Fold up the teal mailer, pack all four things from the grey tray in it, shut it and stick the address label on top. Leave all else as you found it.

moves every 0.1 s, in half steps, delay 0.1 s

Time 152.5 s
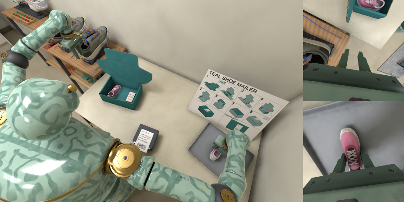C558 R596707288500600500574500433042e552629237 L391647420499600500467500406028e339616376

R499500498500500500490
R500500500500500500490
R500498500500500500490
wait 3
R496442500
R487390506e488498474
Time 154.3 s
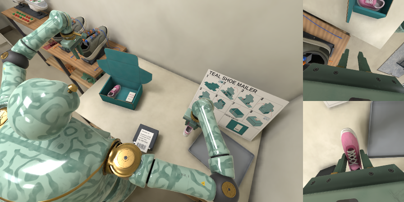C558 R552682318501600500584499446039e555627246 L391647420499600500467500406028e339616376

R376486581501484502500e511496614
R375486579501484502500
R377484578501484502500
R376484577501484502500
R376486577501484502500
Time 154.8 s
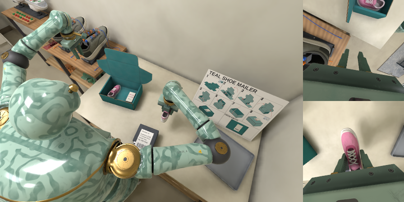C558 R521679338500600499591499458039e557626277 L391647420499600500467500406028e339617376

R377488578501486502500
R377490578501490502500
R377494578
R377498576
R377500576
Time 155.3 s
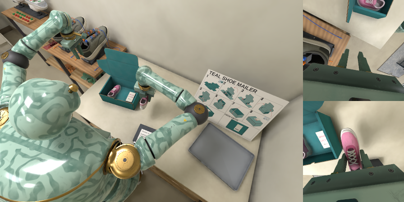C558 R491677359501600499595499467039e543623311 L391647420499600500467500406028e339617376

R379500577502500503500
R379500577e392508583
R379500575e383510572
R389500568e386508559
R429500545
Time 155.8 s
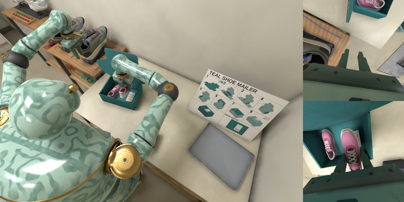C558 R460677379500600499595500467039e515623335 L391647420499600500467499406028e339617376

R471502518
R496498505
hold
hold
hold
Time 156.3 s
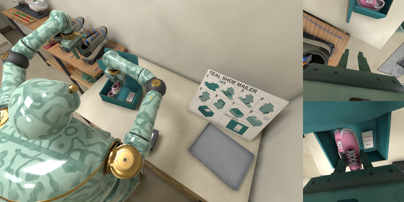C558 R451677385499600500595501467039e505623339 L391647420499600500467500406028e339617376

R503530501
R505562504
R503578505
R503576505
R501574502
